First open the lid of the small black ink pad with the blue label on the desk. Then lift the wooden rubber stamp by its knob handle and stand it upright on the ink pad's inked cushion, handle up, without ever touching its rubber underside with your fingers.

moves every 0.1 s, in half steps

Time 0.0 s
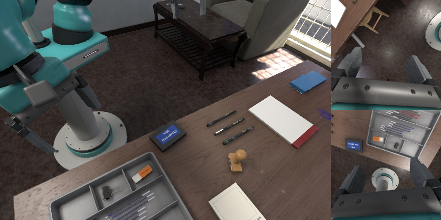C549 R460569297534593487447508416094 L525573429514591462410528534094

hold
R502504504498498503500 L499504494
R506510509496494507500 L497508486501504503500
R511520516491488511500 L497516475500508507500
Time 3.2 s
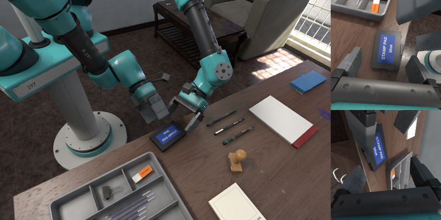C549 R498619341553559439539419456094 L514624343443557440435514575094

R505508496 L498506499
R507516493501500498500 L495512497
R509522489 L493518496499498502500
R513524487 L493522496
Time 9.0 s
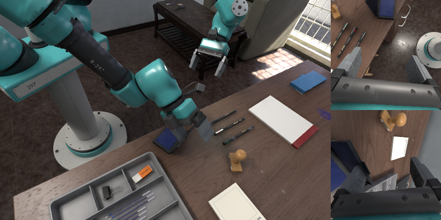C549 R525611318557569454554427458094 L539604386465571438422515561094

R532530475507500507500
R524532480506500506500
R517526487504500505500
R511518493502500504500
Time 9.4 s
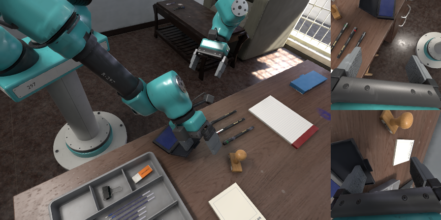C549 R531618313553574458558433454094 L539604386465571438422515561094

R505508496
hold
hold
hold
R493492503
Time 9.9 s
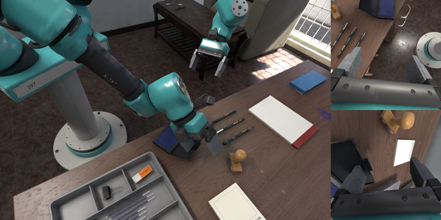C549 R531619313553574458558433454094 L539604386465571438422515561094

R486480508
R479468511504504498500
R475462513509510496500
R482462510516518493500
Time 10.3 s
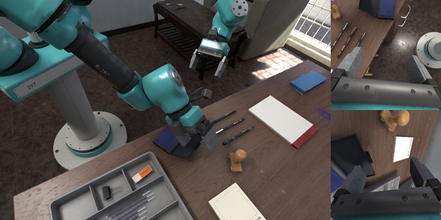C549 R527613315552574458555433450094 L539604386465571438422515561094

R494464510521524489500
R506470509521526485500
R518474509519524484500
R526484504519524484500
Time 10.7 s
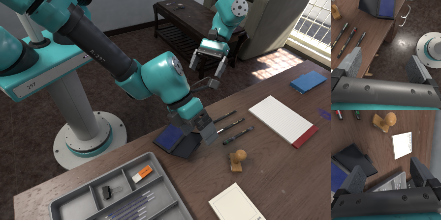C549 R528606317553575460537438432094 L539604386465571438422515561094

R531490503521526485500
R535496500521526485500
R534500502518524485500
R532504501520524487500
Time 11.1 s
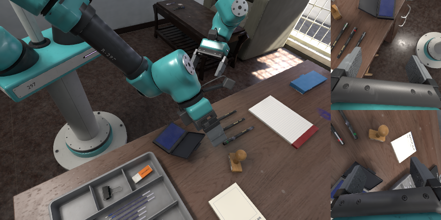C549 R535605317554575462516446417094 L539604386465571438422515561094

R531506500521524485500
R530510497521526485500
R531510496520526487500
R532512498520524487500
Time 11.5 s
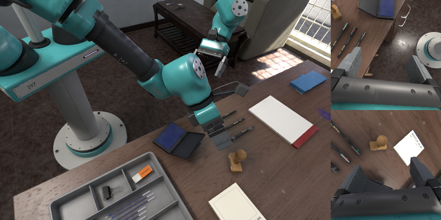C549 R542606317555575463494460409094 L539604386465571438422515561094

R530512497521524485500
R528514496521526485500
R526516495520526487500
R525518497520524487500
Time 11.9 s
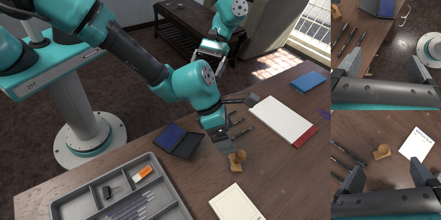C549 R548610316556575465473476407094 L539604386465571438422515561094

R525518497522524488500
R522520495522524488500
R519520495519522488500
R513518494514518492500
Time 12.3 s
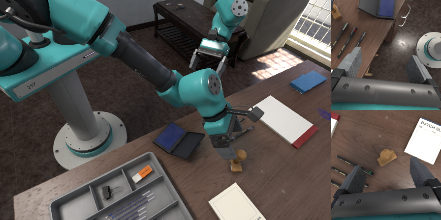C549 R553614315557575466455494411094 L539604386465571438422515561094

R508512495510512495500
hold
R500500500
hold
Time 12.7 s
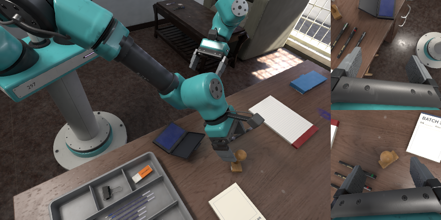C549 R554615315557575467450500413094 L539604386465571438422515561094

R500500500
R501502498
R505508496
R512516491
R520528487
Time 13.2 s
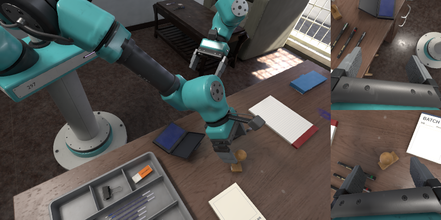C549 R556617314557575467450500413094 L539604386465571438422515561094

R525536482501502498460
R525532482499502497460
R523526486498500499463
R515520491
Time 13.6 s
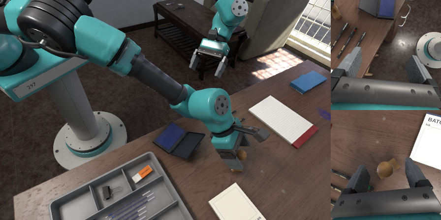C549 R561624310557575466449500414071 L539604386465571438422515561094

R511516493
R509510494
R507508497
hold
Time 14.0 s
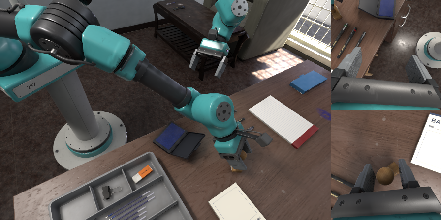C549 R563627309557575466450500414052 L539604386465571438422515561094

hold
R500500500500500500471
hold
hold
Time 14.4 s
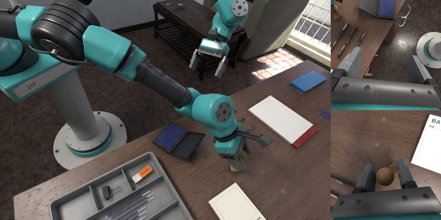C549 R563627309557575466450500414042 L539604386465571438422515561094

hold
hold
hold
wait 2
R500490500500500500504
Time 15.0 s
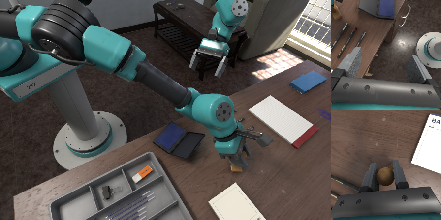C549 R563627309557575466450500414030 L539604386465571438422515561094

R499478502
R491458504500504500500
R479444508500510500500
R459432517500518500500
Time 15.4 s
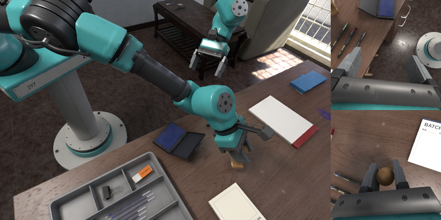C549 R560618310556575464446500416030 L539604386465571438422515561094

R440432524502524501500
R425436531502528501500
R412454535502530501500
R406468538500530500500
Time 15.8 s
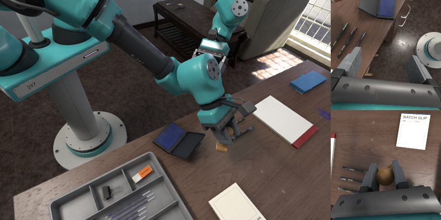C549 R545606316548575454431500428030 L539604386465571438422515561094

R402480541499530502500
R402498541501530503500
R402512541502530501500
R409534538499530502500
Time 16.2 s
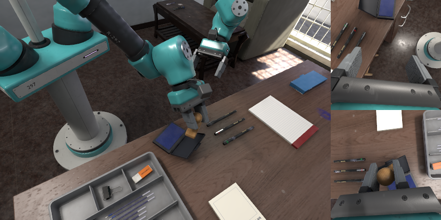C549 R524604325537575445417501445030 L539604386465571438422515561094

R421552533499530502500
R443562524501522503500
R466560514502514501500
R484548507
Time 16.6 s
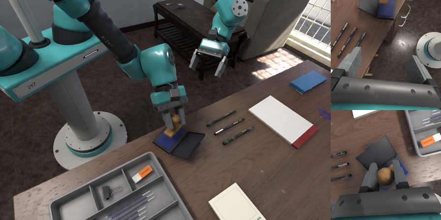C549 R511615331527575440409500459030 L539604386465571438422515561094

R494532501
hold
R500504500
hold
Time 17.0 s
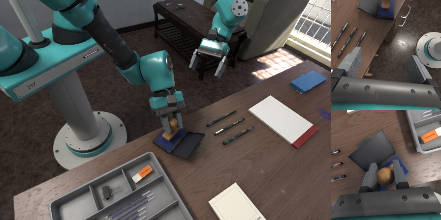C549 R511620331527575439409500460030 L539604386465571438422515561094

hold
R500502500
R500506500
R500510500
R500510500
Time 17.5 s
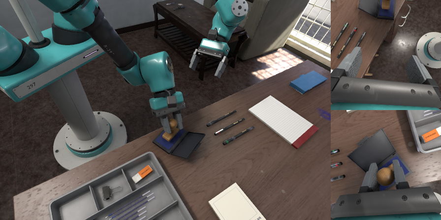C549 R511620331527575440409500460030 L539604386465571438422515561094

R498510499
R497512501
R499512502
R500512500
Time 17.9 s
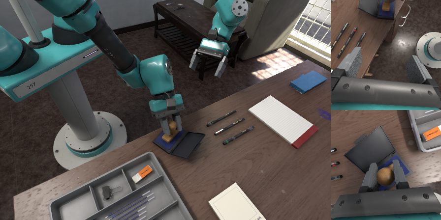C549 R510623331527575439409500459030 L539604386465571438422515561094

R500500500
hold
hold
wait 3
R500500500500500500520
